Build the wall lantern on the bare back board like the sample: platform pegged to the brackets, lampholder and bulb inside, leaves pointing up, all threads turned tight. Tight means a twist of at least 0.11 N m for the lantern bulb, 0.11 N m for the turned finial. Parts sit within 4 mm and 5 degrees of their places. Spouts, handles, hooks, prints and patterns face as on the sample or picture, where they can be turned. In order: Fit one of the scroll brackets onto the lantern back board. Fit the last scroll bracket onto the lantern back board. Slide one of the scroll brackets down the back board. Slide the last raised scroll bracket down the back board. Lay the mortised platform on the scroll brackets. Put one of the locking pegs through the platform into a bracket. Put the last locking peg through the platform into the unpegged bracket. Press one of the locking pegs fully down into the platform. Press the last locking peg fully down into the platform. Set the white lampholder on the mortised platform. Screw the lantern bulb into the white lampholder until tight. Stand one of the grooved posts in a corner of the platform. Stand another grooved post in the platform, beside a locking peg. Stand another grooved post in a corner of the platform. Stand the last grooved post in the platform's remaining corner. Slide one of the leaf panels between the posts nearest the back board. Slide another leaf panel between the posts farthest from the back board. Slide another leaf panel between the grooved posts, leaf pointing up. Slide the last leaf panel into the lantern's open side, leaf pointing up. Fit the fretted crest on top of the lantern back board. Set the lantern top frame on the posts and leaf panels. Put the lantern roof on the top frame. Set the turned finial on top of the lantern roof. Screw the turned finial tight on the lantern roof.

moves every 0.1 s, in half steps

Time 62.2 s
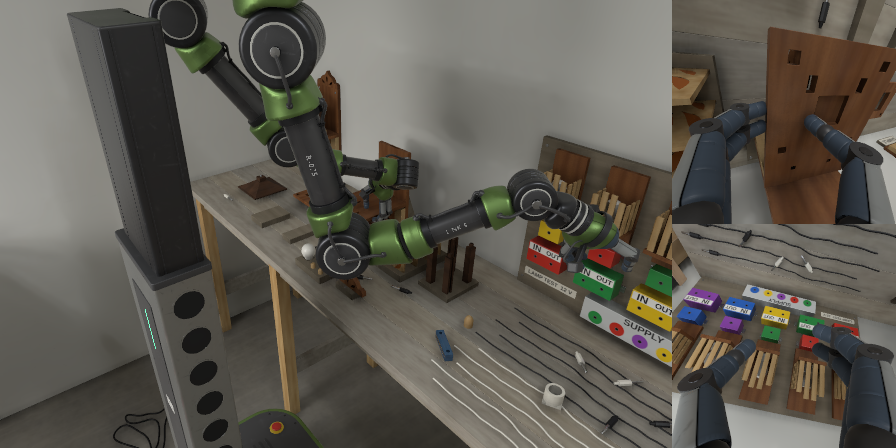C530 R627640449552580532426523563063t500459645i512539646m488539646e504629450 L526692599481593532443463574040t500531645i512475646m488474646e468615551

L499504496499500498500
L499500498495500497500
L497498500492500494500
L496496501491500492500
L496498501491500492500
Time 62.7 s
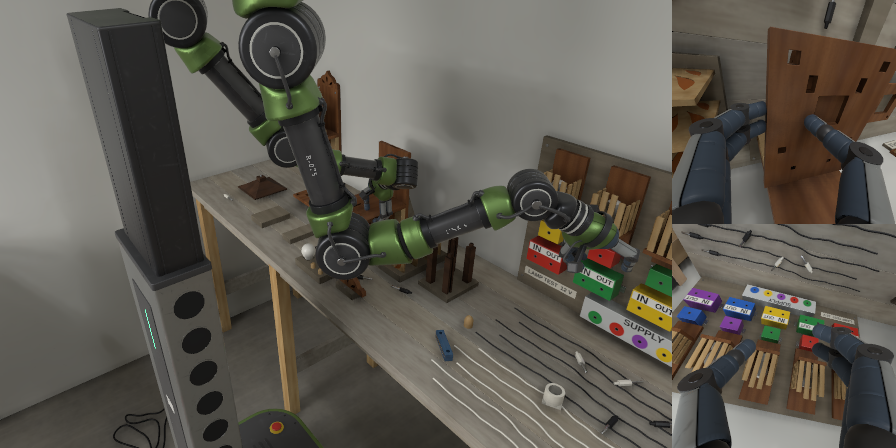C530 R627640449552580532426523563063t500459645i512539646m488539646e504629450 L527693598483594529443467575040t500531645i512475646m488474646e466616552

L496500501492500494500
L496506501
L497508500497500497500
hold
hold
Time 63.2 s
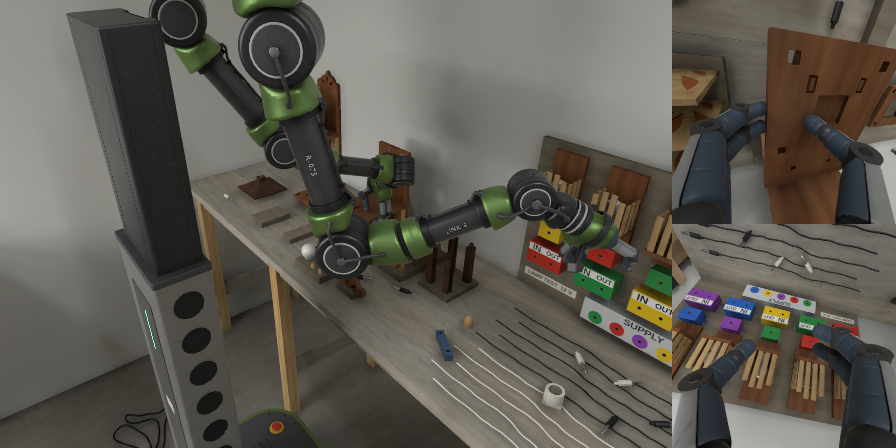C530 R627640449552580532426523563063t500459645i512539646m488539646e504629450 L527694598486596525442472576040t500531645i512475646m488475646e465617552

L497502500
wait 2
Lt500475491i500517495m500518494
L497496500t500491498i500506499m500506499
L497484500t500501500i500499500m500499500
L497470500t500502500i500498500m500498500
L497468500t500503500i500497500m500497500
